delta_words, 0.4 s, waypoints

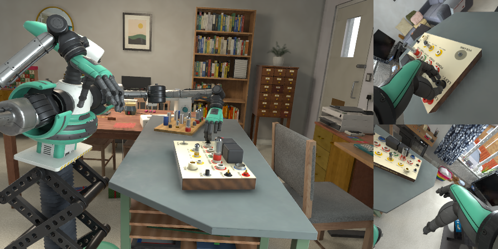R -232 144 753, 1 100 0, 99 -1 -15, 96, tips 15 -12 123, 21 106 124, 4 106 125, -13 107 122, -28 104 102. L 121 356 1214, -1 100 0, 23 1 97, 18, tips 17 -29 124, 25 -62 125, 6 -61 125, -10 -42 56, -22 -41 51. Base. Camera 433, 1 24 97, 100 -5 0

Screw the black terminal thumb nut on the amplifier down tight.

R left 1 up 1 away 1 L left 1 away 2 ccw 45 open 2t499499500i499498500m500497500r500501502l501501501 B500500500
